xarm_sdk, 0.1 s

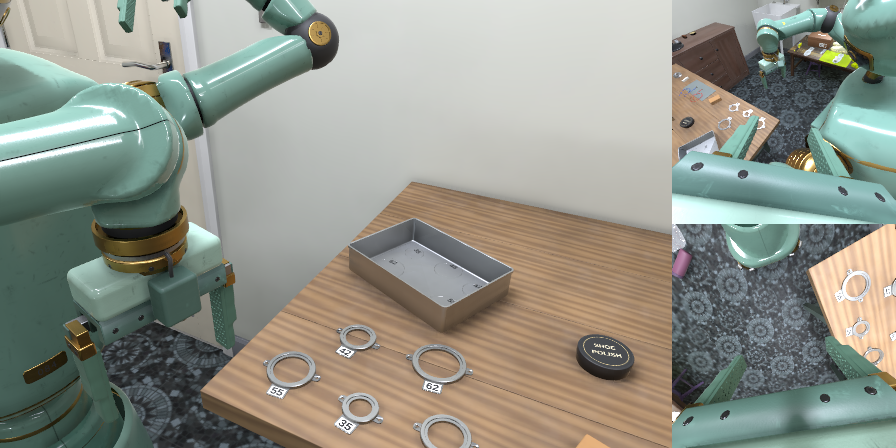R 491 4 171, 0 0 -100, 7 100 0, 110. L 166 258 420, 59 -58 -56, -79 -57 -24, 69. Camera 828 -180 510, -55 69 -48, 78 62 0
right.set_servo_cartesian([490.6, 4.0, 171.0, -180.0, 0.0, 175.8])
right.set_gripper_position(850)
left.set_servo_cartesian([166.2, 257.7, 420.4, -156.7, -52.2, -73.0])
left.set_gripper_position(531)

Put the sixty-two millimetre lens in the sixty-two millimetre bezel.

right.set_servo_cartesian([492.5, -2.5, 171.5, -180.0, -0.1, 174.8])
left.set_servo_cartesian([228.7, 276.1, 413.7, -158.4, -47.8, -57.2])
